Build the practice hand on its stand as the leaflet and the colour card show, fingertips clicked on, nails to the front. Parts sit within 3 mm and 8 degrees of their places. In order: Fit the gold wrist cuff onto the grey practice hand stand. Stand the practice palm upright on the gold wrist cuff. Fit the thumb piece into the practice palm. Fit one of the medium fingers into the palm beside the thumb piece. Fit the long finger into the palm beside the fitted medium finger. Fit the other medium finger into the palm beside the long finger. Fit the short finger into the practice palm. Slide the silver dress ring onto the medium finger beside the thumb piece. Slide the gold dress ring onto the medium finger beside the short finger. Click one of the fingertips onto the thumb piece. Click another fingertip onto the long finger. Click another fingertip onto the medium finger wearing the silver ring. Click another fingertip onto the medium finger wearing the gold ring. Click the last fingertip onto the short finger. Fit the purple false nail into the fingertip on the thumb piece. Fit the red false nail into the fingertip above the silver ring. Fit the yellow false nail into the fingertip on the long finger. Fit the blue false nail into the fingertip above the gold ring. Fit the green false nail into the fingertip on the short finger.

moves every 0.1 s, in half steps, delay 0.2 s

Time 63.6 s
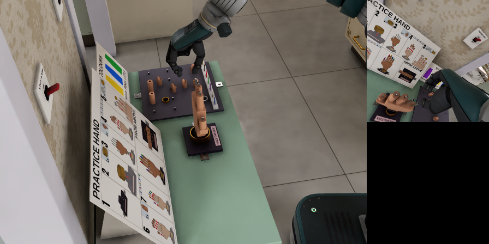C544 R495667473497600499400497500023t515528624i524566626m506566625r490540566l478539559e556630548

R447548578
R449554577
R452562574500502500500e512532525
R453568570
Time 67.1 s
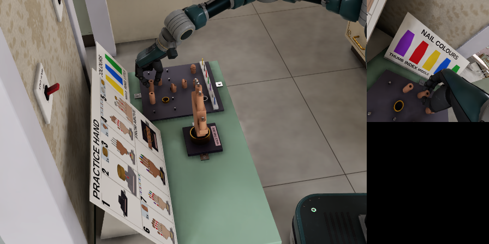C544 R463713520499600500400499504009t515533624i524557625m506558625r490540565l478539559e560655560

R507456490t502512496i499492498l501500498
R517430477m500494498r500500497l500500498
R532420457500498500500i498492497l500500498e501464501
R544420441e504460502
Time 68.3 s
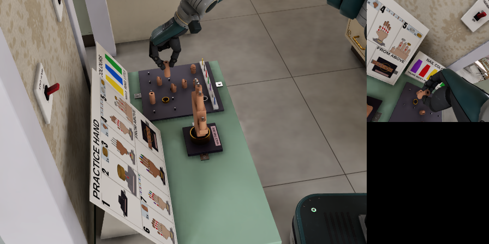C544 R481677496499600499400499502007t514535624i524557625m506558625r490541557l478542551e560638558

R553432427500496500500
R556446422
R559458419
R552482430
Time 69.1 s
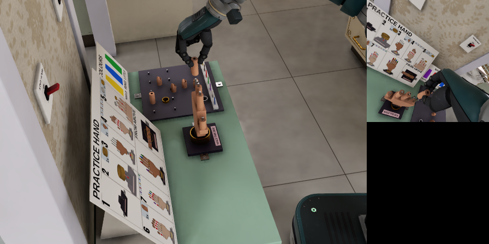C544 R501658468499600500400499500007t514535624i524557625m506558625r490542556l478542551e556624545

R503498497
hold
hold
hold
R500502497497500503500
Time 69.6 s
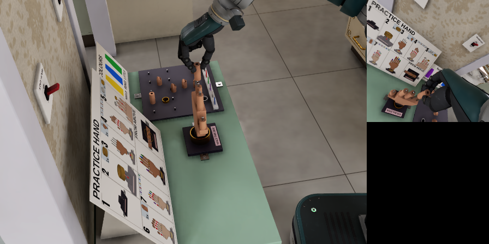C544 R502660467499600500400499499007t514535624i524557625m506558625r490542556l478542551e555625545

R500506497e504502507
R501508499496500501500
R501506499
R501506499500500500500
R501506499
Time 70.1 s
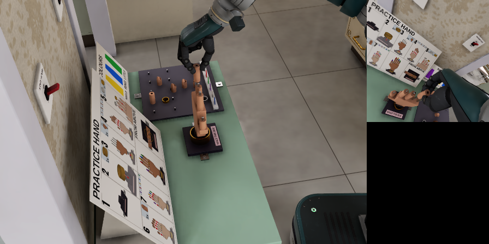C544 R501661467498600498400498499007t514535624i524557625m506558625r490542556l478542551e556625546

R503504497
hold
hold
R503518497
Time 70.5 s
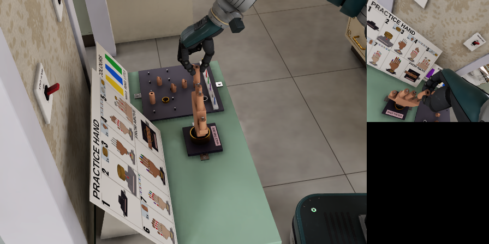C544 R501662467498600498400498499007t514535624i524557625m506558625r490542556l478542551e556626546

R503536497
R501548499
R501546499
R501544499
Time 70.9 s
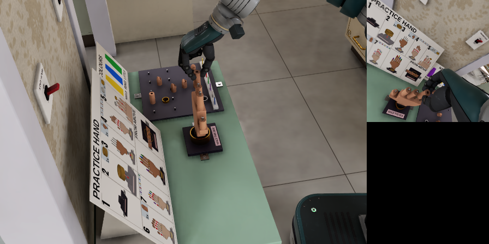C544 R501667467498600498400498499007t514535624i524557625m506558625r490542556l478542551e555628546

R501538499
R503522497
hold
hold
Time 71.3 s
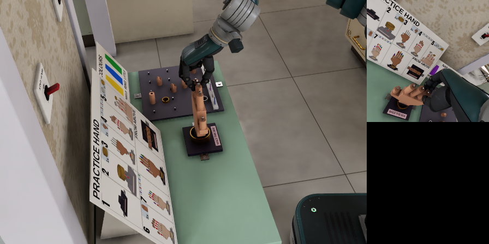C544 R501676467498600498400498499007t514535624i524557625m506558625r490542556l478542551e554632547

hold
Rt501509497i498493497m500496498
Rt500503499i499498499m500499499
Rt500499500i500501500m500501500
R501500499i500502500m500501500
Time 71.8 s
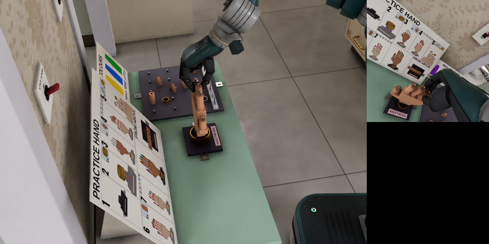C544 R501676467498600498400498499007t514535624i524557625m506558625r490542556l478542551e554633547

Rt501498500i500502500m500502500
Rt500498500i500502500m500502500
Rt500495500i500506500m500506500r500499501l500499501
Rt500495500i500506500r500497503
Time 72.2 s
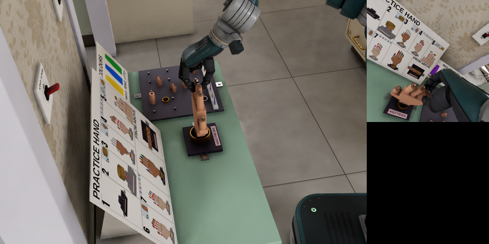C544 R501676467498600498400498499011t514533624i524560625m506559625r490542556l478542551e554633547

Rt501497500r500498506l500499504
Rl501497505
R503494497l501499506
R501470499r500500502e504480499
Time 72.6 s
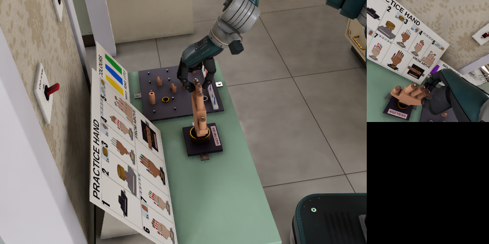C544 R501676467498600498400498499022t514528624i524566625m506565625r490540559l478541552e554633547

R496444504r500500502l500501503
R475446526r500500502l500500502
R451470553500502500500r500500502
R436508570r500500502
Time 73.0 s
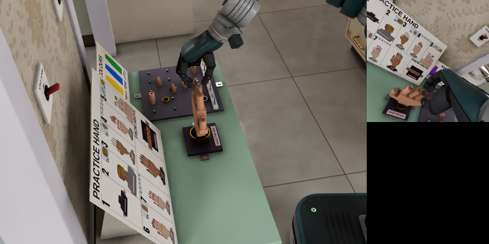C544 R501671468498600498400498499023t515528624i524566625m506565625r490540563l479540558e555629547

R438540571501502499500
R444564563
R447574557501502501500e505540523
R450578555501502501500e505540520
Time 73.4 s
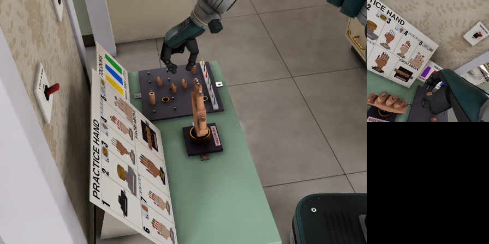C544 R491669478499600498400499500023t515528624i524566625m506565625r490540565l478539559e557633552

R451576556e502540514
R449576557501502501500e501540510
R449576557
R450578555500502500500
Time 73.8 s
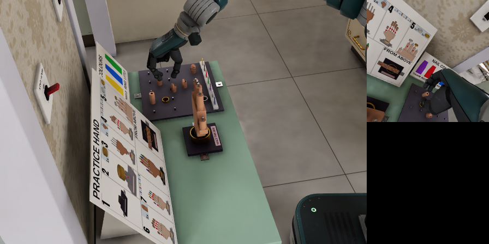C544 R478686492499600499400499501023t515528624i524566625m506565625r490540566l478539559e557641556

R454574550
R467566535501502501500
R484554518
R497530503
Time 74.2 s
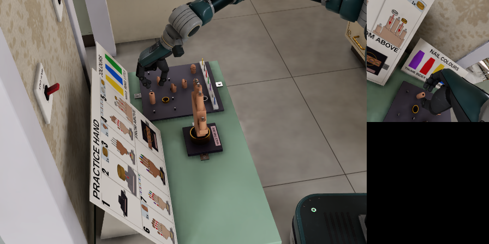C544 R469701503500600499400500503023t515528624i524566625m506565625r490540566l478539559e557649556

R501510499
hold
hold
R501510499
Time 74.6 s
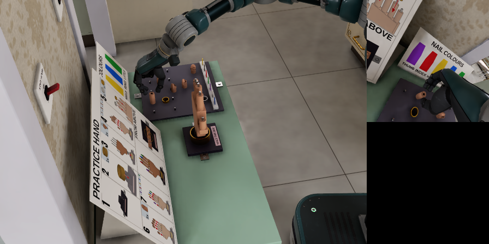C544 R465710507499600500400499503023t515528624i524566625m506565625r490540566l478539559e556653556

R504522499e497504497
R504526499
R501520499
R501512499
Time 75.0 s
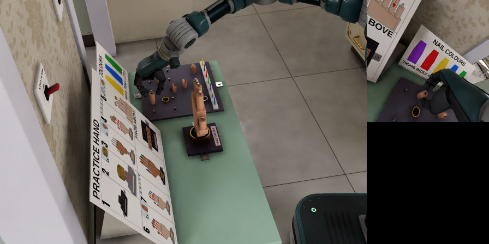C544 R465713507499600500400499503023t515528624i524566625m506565625r490540566l478539559e556654556

R501504499500500500500
hold
hold
hold
hold
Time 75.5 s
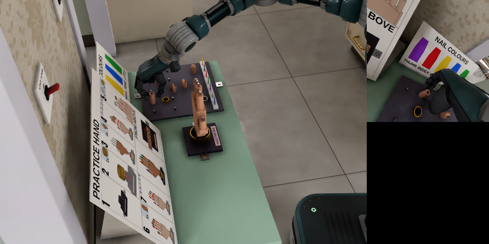C544 R465715507499600499400499503023t515528624i524566625m506565625r490540566l478539559e556655556

hold
R501496499
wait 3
Rt500501501i500497500m501498501
Rt500503501i500495500m501496501
Rt500504500i500495500m500495500
Rt500505500i500494500m500494500
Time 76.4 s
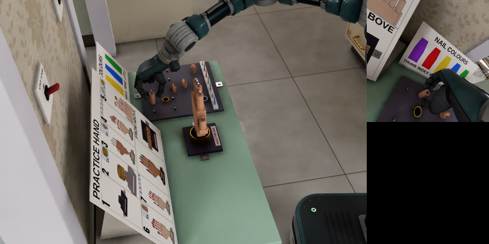C544 R465715507499600499400499503022t515528624i524566625m506565625r490540566l478539559e556655556

Rt500505500i500494500m500494500
Rt500504500i500494500m500494500
Rt500501499i499498499m500498499
Rt501507498i499497499m499497498r500500499
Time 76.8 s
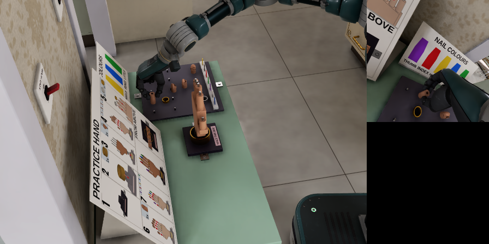C544 R465715507499600499400499503011t515533625i524559626m507559626r490540566l478539559e556655556

Rt501513496i498496498m499495497r500500497l501500497
Rt502516495i499494498m499493497
R503494497t501512496m500494497r500500497
R506472495t501509497i499494498m500495498r500500497l501500498
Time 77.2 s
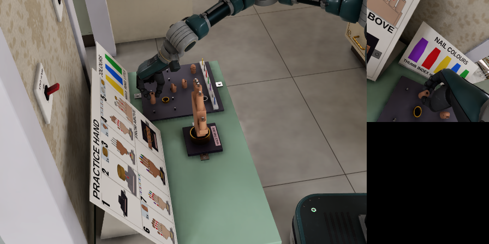C544 R465715507499600499400499503009t515534624i524558626m506558626r490540565l479539559e556655556

R510444491l500500498
R524422478r500500497l500500498
R535414465500498500500r500500497l500500498
R543412455e504456502
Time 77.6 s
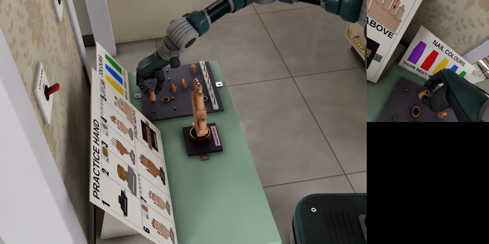C544 R466710506499600499400499503008t515535624i524558626m506557625r491540561l479539555e557652556

R547412454t501510497r500501498l500501498e504452499
R547414454t501512496i498493497m500494497l500501498
R549414453501498499500t501513496
R552418450r499501499l500501499
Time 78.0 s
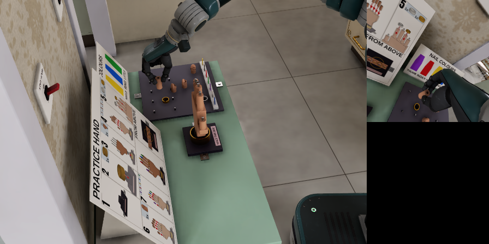C544 R474692499498600499400498503008t515535624i524558626m506557625r491540558l479540553e558644557

R556424446t502513496l500501499
R560432442499498499500r499501499
R561436439e498458480
R564442436500496500500
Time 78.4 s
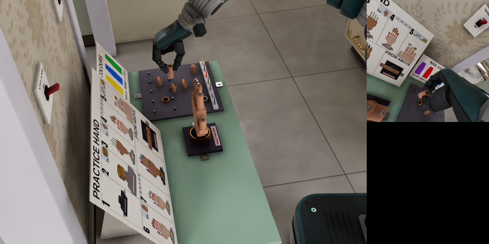C544 R484676489499600500400499502007t514535624i524557625m506557625r490541557l478541551e558636555

R562450437r500502499
R549478453501498499500
R532504470
R516514485
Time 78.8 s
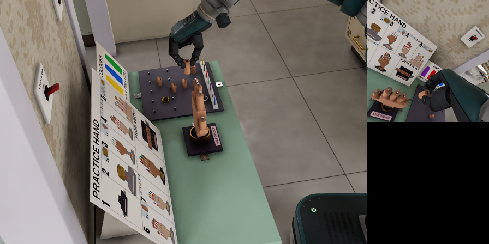C544 R495665478498600499400498500007t514535624i524557625m506557625r490542556l478541551e558628551

hold
hold
hold
R503502497
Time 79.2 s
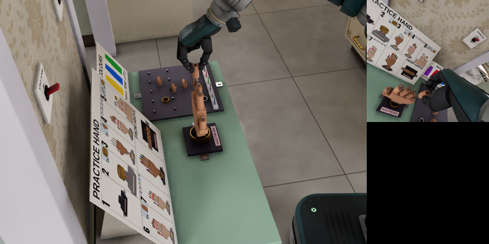C544 R501665473499600500400499499007t514535624i524557625m506557625r490543556l478541551e557627549

R503506497500500503500
R501508499
R501506499
R500506497
R502506496
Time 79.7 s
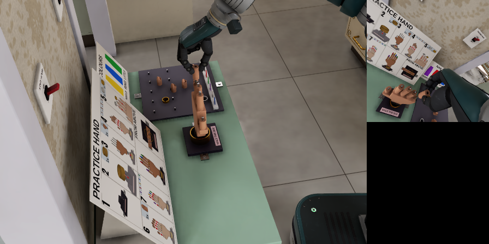C544 R501666473498600499400498499007t514535624i524557625m506557625r490543556l478541551e557628550

R503506497
hold
R501500499
hold
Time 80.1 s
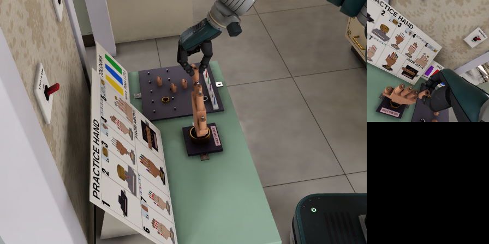C544 R501667473498600499400498499007t514535624i524557625m506557625r490543556l478541551e557628550

hold
R503522497
R503546497
R501556499e496522504
R501548499
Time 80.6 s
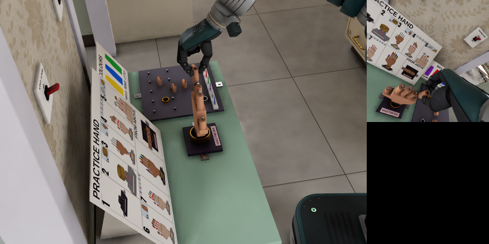C544 R500669472498600499400498499007t514535624i524557625m506557625r490543556l478541551e556629550

R503528497501500501500
R503512497
hold
hold
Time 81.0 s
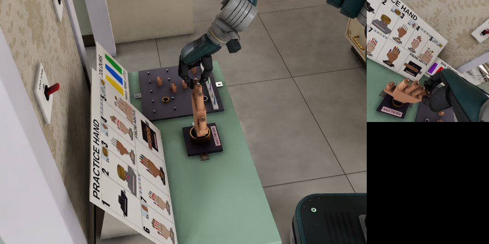C544 R500678473498600500400498499007t514535624i524557625m506557625r490543556l478541551e556633550

Rt501507498i499496499m500497499
Rt500499500i500499500m500499500
Ri500501500m500501500
Rt500499500i500502500m500502500
Rt500498500i500503500m500503500
Rt500497500i500503500m500503500
Rt500495500i500506500m500507500r500498504l500500502
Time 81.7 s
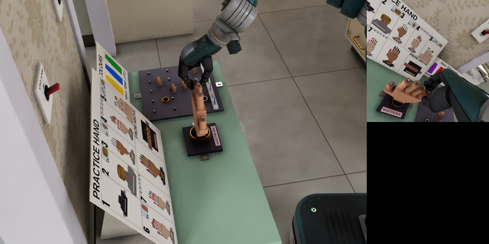C544 R500678472498600500400498499010t514533624i524558625m506558626r490543556l478541551e556633550

Rt501497500l500499503
Rm500504500r500498507l501498506
hold
R503488497l500500503
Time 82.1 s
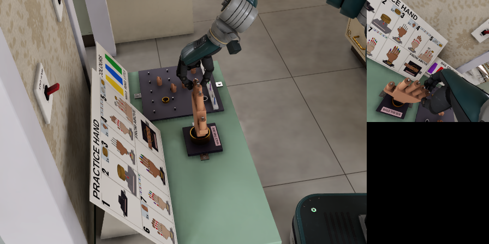C544 R500679473498600500400498499021t514529624i524565625m506565625r490541559l478541553e556633550

R503468497t500499500r500500502l500500502
R501456499r500500502l500500502
R501456499r500500502
R501470499r500500502
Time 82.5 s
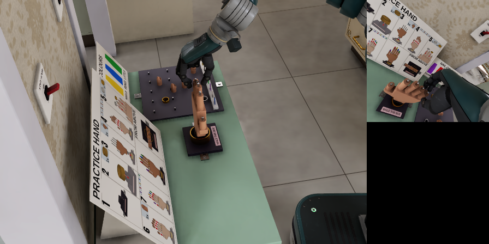C544 R500676473498600500400498499023t515528624i524566625m506566626r490541564l478540557e556632550

R503482497
hold
hold
hold
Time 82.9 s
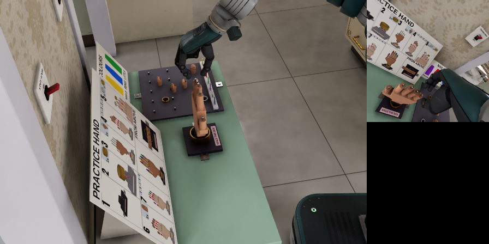C544 R500669473498600500400498499023t515528624i524566625m506566626r490541566l478540559e556629550

hold
hold
R502502496
hold
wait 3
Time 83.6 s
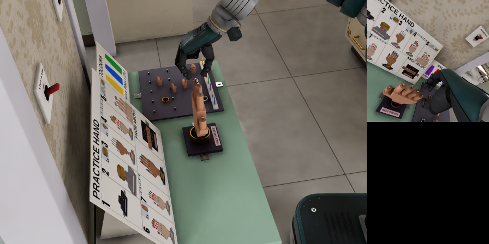C544 R500670472498600500400498499023t515528624i524566625m506566626r490541566l478540559e556630550

Rt500496501i499506501m500496497
Rt500484503i498519503m499484486
Rt500471502i495530501m499477467
Rt500468498i495531497m500483457
Rt500476496i494521496m501493469
Ri495510497m501499485
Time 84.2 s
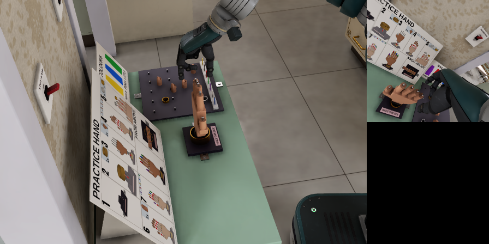C544 R500670472498600500400498499047t515506627i521590628m505545601r490541566l478540559e556630550

Rm501500495
Rm500501496
R503498500500498500500t500503501i500498501
R503496506500492500500t500509501i500492501
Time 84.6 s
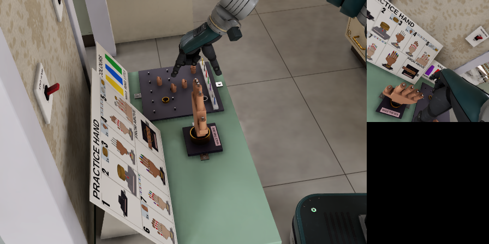C544 R500670472498600500400498499070t515489623i515605624m506542577r490541566l478540559e556630550

R504496510501482501500t500511501i500488501
R505510517503474503500t500511500i500489500
R506528524503466503500t500509496e522524545
R504540528503462503500t500510490i500492490
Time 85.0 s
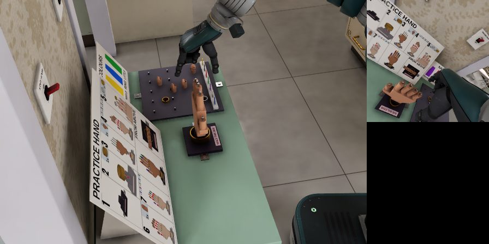C544 R501669474497600500400497491055t515498625i515594627m506543575r490541566l478540559e557630552

R506542527501462501500t501512483i501488483
R505540526501462501500t501509486i501489484
R505540526503462503500t501511491i501491491
R505540526503462503500t500506498i499502500
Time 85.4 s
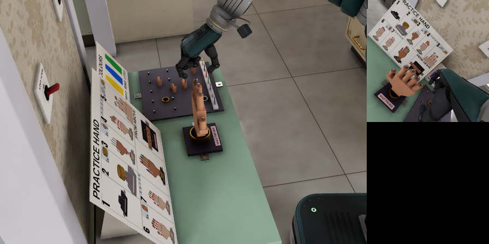C544 R501677480495600501406496465034t516513612i516579613m506543575r490541566l478540559e562636561

R507540526503462503500t500504499i500498499m500500498r500500499
R506540527503462503500t500500499i500497499m500500499r500499500
R506540527503462503500t501503499i501492498
R505540526504462502500i501496500m500500501
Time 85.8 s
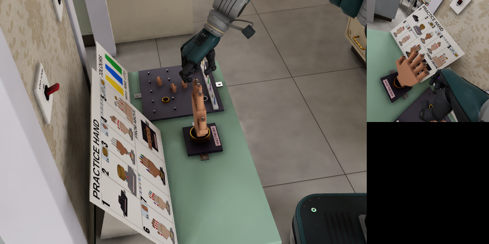C544 R502686486492600502419495441025t516520607i516576608m506543574r490540566l478540559e567643568

R505540526504462502500i500497500e518518516
R505540526501462501500i500499500r500501500
R506538527503462503500t500502500
R506540527503460503500t500501500i501497499m500500499
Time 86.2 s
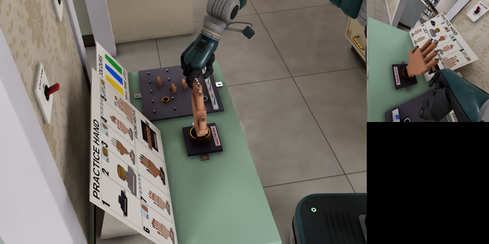C544 R502694492490599502438496422019t517523606i517570608m506543574r490540566l478540559e572648573

R505542526503460503500i500499500m501500500
R505540526503462503500
R506540527504462502500
R507540526504462502500i500501500m499500500
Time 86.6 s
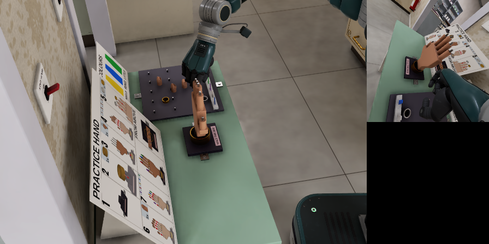C544 R503702497488599501459496409017t517524606i517568607m506543574r490540566l478540559e574654575

R505540526503460503500m499500500
R505540526503462503500e495516494
R505542526503464503500
R505546517503474500500
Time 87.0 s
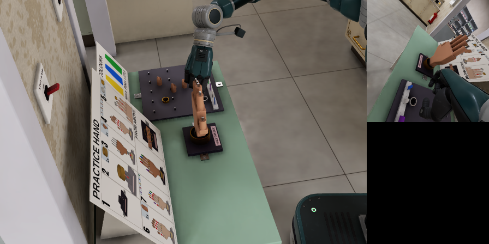C544 R504711503486599499488498401017t517524606i517569607m506543574r490540566l478540559e575659576

R504548510503484500500
R503530503501492501500
hold
R501498499
